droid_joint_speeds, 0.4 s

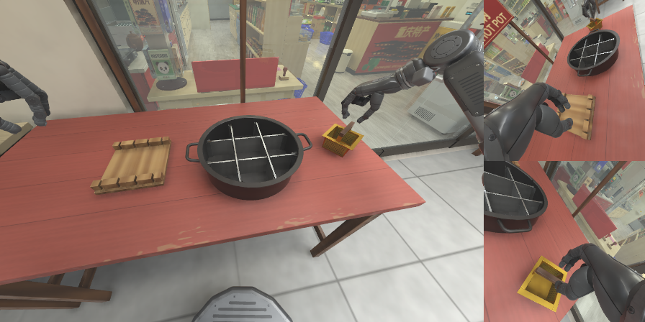R joints 100 47 -62 53 96 -82 -39, 656 -367 137, 0 0 -100, 71 71 0, 28, tips 15 26 124, 24 69 126, 6 68 125, -10 40 66, -21 40 60. L joints 142 80 -89 99 115 -92 -11, 417 382 275, 0 0 -100, -77 64 0, 18, tips 15 -30 124, 23 -63 125, 6 -63 125, -10 -40 66, -22 -40 59. Torso joints 159. Base. Camera 181 1 435, 67 1 -74, 1 -100 0

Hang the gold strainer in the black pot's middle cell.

[-0.19, 0.05, 0.03, 0.10, 0.00, 0.14, -0.02, 0.82, 0.000, 0.013, 0.000, 0.000, -0.016, 0.001, -0.001, -0.013, 0.000, 0.000, 0.000, 0.000, 0.000, 0.000, 0.000, 0.00, 0.00, 0.00, 0.00, 0.00, 0.00, 0.00, 0.81, 0.000, 0.000, 0.000, 0.000, 0.000, 0.000, 0.000, 0.000, 0.000, 0.000, 0.000, 0.000, 0.000, 0.000, 0.000, 0.000, 0.000, 0.000, 0.000]
